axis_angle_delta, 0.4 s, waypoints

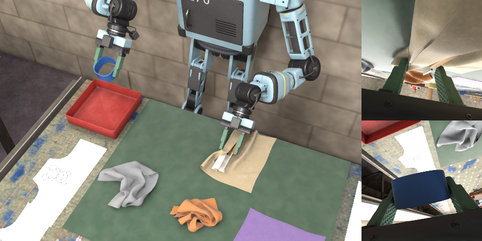R 572 -172 1149, 63 -6 -77, 10 99 1, 73. L 520 265 889, 76 0 -65, 1 100 0, 45. Base. Camera 1444 575 2158, -58 -31 -75, -44 90 -3

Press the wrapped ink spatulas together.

right position: 0.0 0.0 0.0; gripper: 6.8
left position: 0.1 0.5 0.9; gripper: 3.7
base: 0.0 0.0 0.0
